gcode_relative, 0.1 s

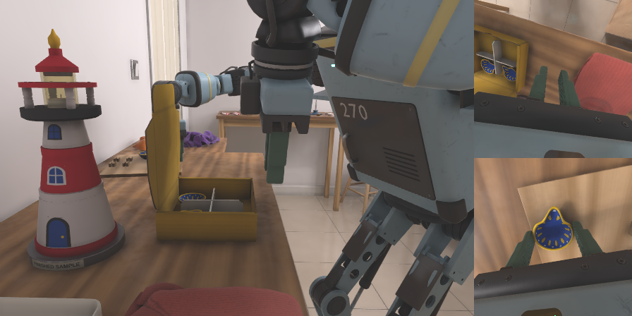R 524 -403 38, 0 0 -100, 99 -14 0, 63. L 476 242 178, -8 -25 -96, 32 91 -26, 20. Base. Camera 651 587 287, -33 -91 -25, -94 34 1

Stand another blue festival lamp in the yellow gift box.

T1 G91 G1 X-2.2 Y5.0 Z15.0 A0.0 B0.1 C1.7 S57.7
